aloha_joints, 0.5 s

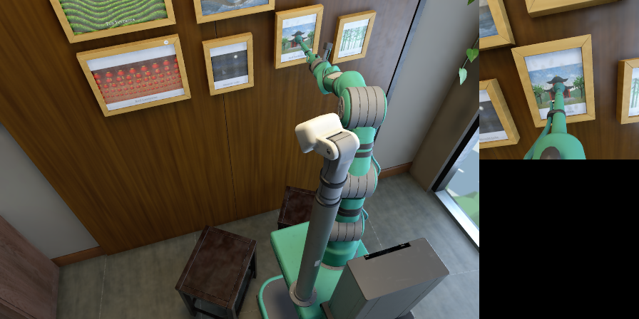R joints 17 7 5 110 -19 -41 35, 791 -131 1344, 100 0 0, 0 -100 0, 0. Torso joints 580. Camera -395 412 2088, 64 -14 -76, -27 -96 -5
[0.296, 0.114, 0.092, 1.926, -0.329, -0.723, 0.616, 0.00, 0.580]

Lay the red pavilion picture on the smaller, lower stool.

[0.327, 0.008, 0.107, 2.037, -0.356, -0.758, 0.649, 0.00, 0.580]
